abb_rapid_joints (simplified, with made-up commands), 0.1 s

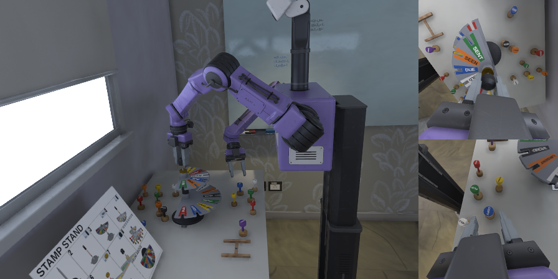R joints 80 87 63 123 -48 -59 -77, 299 -229 93, -18 63 -75, 96 27 0, 49. L joints 132 -4 38 85 -13 -67 128, 506 2 255, 0 1 -100, 88 -48 0, 31. Torso joints 834. Base. Camera 185 1148 730, 17 -94 -31, -99 -15 -7
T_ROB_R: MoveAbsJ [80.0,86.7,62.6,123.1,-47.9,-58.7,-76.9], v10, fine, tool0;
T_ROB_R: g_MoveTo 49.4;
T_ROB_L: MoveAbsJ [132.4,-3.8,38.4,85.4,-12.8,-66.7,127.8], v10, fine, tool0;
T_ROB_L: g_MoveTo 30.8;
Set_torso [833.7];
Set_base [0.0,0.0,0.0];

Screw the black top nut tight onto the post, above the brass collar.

T_ROB_R: MoveAbsJ [80.0,86.6,62.6,123.1,-47.8,-58.7,-76.9], v10, fine, tool0;
T_ROB_L: MoveAbsJ [131.4,-3.6,38.1,85.7,-13.3,-65.2,127.1], v40, fine, tool0;
T_ROB_L: g_MoveTo 0.0;
Set_base [0.1,0.0,0.0];
